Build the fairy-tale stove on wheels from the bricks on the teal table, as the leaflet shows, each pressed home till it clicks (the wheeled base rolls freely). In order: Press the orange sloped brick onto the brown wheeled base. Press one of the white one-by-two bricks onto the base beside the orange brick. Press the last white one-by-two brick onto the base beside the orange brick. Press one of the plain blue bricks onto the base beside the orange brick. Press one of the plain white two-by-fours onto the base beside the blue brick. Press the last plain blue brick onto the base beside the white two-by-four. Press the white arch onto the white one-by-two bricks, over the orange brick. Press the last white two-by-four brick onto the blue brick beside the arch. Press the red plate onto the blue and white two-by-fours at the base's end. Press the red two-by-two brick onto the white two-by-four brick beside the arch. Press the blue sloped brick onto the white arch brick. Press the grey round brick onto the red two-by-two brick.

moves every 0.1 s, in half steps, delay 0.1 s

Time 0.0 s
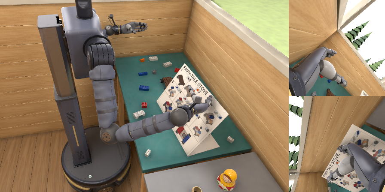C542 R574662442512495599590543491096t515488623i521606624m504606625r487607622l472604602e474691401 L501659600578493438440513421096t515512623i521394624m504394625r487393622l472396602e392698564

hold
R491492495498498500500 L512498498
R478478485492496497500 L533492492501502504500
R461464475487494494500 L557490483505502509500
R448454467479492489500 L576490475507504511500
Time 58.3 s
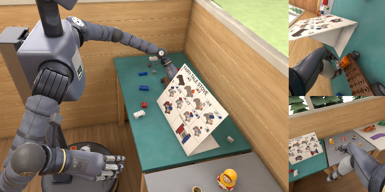C542 R478645345525571566593500464096t515488623i521606624m504606625r487607622l472604602e401677338 L563721531549587511479500598015t514474624i516433625m506455563r490457556l478458551e463657568

L500504500500496500500
L500502500
L500500500500502500500
L500500500500506500500
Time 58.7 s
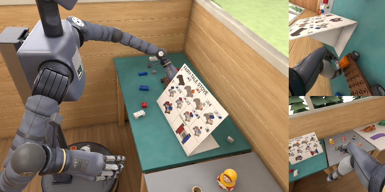C542 R478645345525571566593500464096t515488623i521606624m504606625r487607622l472604602e401677338 L563722531549587511477500597015t514474624i516433625m506455563r490457556l478458551e463657568

L500502500500502500500
L500502500500496500500
L499500502500498500500
L499500502500504500500
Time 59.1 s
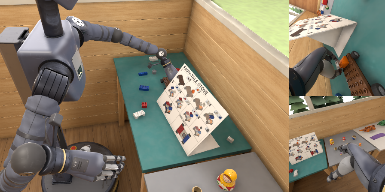C542 R478645345525571566593500464096t515488623i521606624m504606625r487607622l472604602e401677338 L563722531549587511477500597015t514474624i516433625m506455563r490457556l478458551e463657568

L500502500t504483495i502516495
L500506500500498500500
L500508500
L499510502
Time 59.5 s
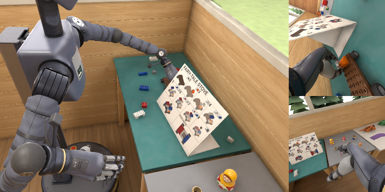C542 R478645345525571566593500464096t515488623i521606624m504606625r487607622l472604602e401677338 L563722531549587510479500598015t514474624i515433625m506455563r490457556l478458551e463658567

L500508500500500503500
hold
L500504500
hold
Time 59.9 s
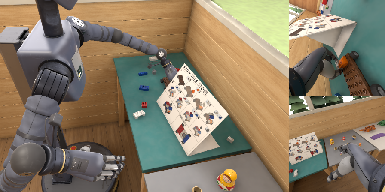C542 R478645345525571566593500464096t515488623i521606624m504606625r487607622l472604602e401677338 L563723531548587511478500598015t514474624i515433625m506455563r490457556l478458551e463658567

Lt504479494i503520494
L499506502t505468489i505530488m500500501l501501501
L499510502t506465486i506533485
L500512500i506534485m500499500
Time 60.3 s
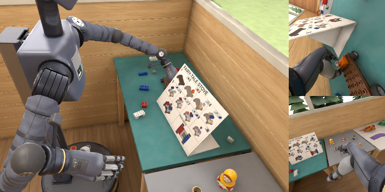C542 R478645345525571566593500464096t515488623i521606624m504606625r487607622l472604602e401677338 L563723531548587511478500598015t514474624i515433625m506455563r490457556l478458551e463658567

L500516500t506465486
L500516500503500500500m500500499l500499499
L499518502
L500518503499500502500
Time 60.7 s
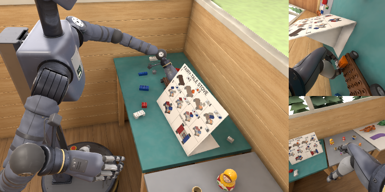C542 R477645345525571566593500464096t515488623i521606624m504606625r487607622l472604602e401677338 L563723531549586511478500598014t514473624i515433625m506455563r490457556l478459551e463658567

L499516504495500504500
L500514503498500503500
L499512502
L499512502503500502500
